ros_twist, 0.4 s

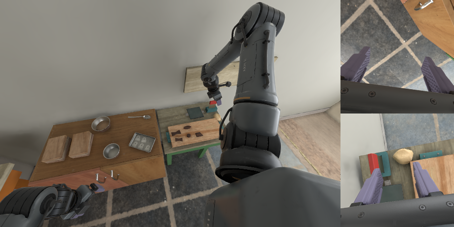R 49 -737 202, -40 -24 -88, -50 86 -1, 56. L 520 18 176, 3 -5 -100, -32 -95 4, 94. Base. Head -72 53. Camera 183 -71 828, 19 -58 -80, -95 -31 0

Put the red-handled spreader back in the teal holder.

right_twist: {linear: {x: -0.002, y: 0.010, z: 0.005}, angular: {x: 0.00, y: 0.00, z: 0.00}}
right_gripper: {position: 0.056}
left_twist: {linear: {x: 0.000, y: 0.000, z: 0.000}, angular: {x: 0.00, y: 0.00, z: 0.00}}
left_gripper: {position: 0.094}
cmd_vel: {linear: {x: 0.000, y: 0.000}, angular: {z: 0.000}}
head: {pan: 0.00, tilt: 0.00}
